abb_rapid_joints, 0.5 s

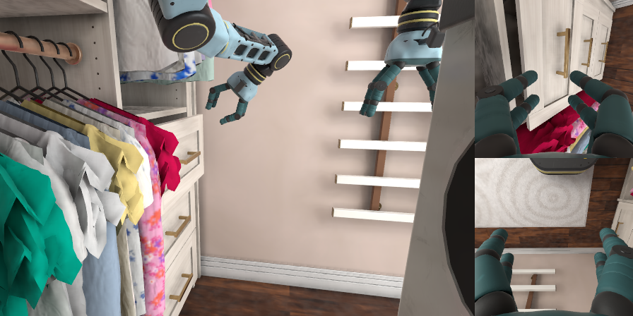R joints 70 32 -81 113 74 -95 -11, 391 -62 273, 0 0 -100, 0 100 0, 112, tips 19 -66 131, 19 66 131, -19 66 131, -19 -66 131. L joints 58 26 -62 65 15 -102 115, 602 345 248, 16 70 -70, 0 -71 -71, 39, tips 19 28 131, 19 -28 131, -19 -28 131, -19 28 131. Torso joints 634. Camera -175 161 303, 96 16 -23, 17 -99 1
T_ROB_R: MoveAbsJ [70.3,31.5,-80.9,113.0,73.9,-95.2,-10.6], vmax, fine, tool0;
T_ROB_R: g_MoveTo 111.7;
T_ROB_R: Set_thumb [18.6,-65.8,131.2];
T_ROB_R: Set_index [18.6,65.7,131.2];
T_ROB_R: Set_middle [-18.6,65.7,131.2];
T_ROB_R: Set_ring [-18.6,-65.7,131.2];
T_ROB_L: MoveAbsJ [57.6,26.1,-62.3,65.3,15.1,-102.3,114.7], vmax, fine, tool0;
T_ROB_L: g_MoveTo 39.4;
T_ROB_L: Set_thumb [18.6,27.6,131.1];
T_ROB_L: Set_index [18.6,-28.0,130.9];
T_ROB_L: Set_middle [-18.6,-28.0,130.9];
T_ROB_L: Set_ring [-18.6,28.0,130.9];
Set_torso [633.5];

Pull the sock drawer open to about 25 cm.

T_ROB_R: MoveAbsJ [70.1,31.5,-80.8,113.0,73.7,-95.2,-10.7], vmax, fine, tool0;
T_ROB_L: MoveAbsJ [57.4,26.0,-62.1,65.1,14.8,-102.1,114.6], vmax, fine, tool0;
T_ROB_L: g_MoveTo 39.7;
T_ROB_L: Set_thumb [18.6,27.8,131.1];
T_ROB_L: Set_index [18.6,-28.4,131.0];
T_ROB_L: Set_middle [-18.6,-28.4,131.0];
T_ROB_L: Set_ring [-18.6,28.4,131.0];
Set_torso [581.1];
